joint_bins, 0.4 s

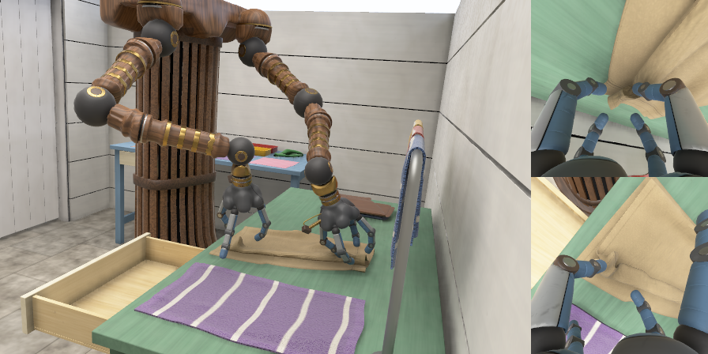R joints 66 63 -113 108 70 -72 29, 532 -227 873, -10 24 -97, 95 32 -2, 71, tips 0 -45 179, 145 0 158, 0 45 179, -142 0 161. L joints -9 66 -100 40 52 -75 80, 820 -40 857, 31 37 -88, -90 -20 -40, 71, tips 0 45 179, 45 0 179, 0 -45 179, -45 0 178. Torso joints 492. Base. Camera 1386 -1158 1343, -63 75 -22, 75 65 7

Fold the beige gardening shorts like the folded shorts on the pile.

129 129 129 128 129 128 126 91 128 128 128 128 128 128 128 128 128 129 128 129 125 128 129 124 129 129 126 92 128 128 128 128 128 128 128 128 128 128 128 128 128 128 128 128
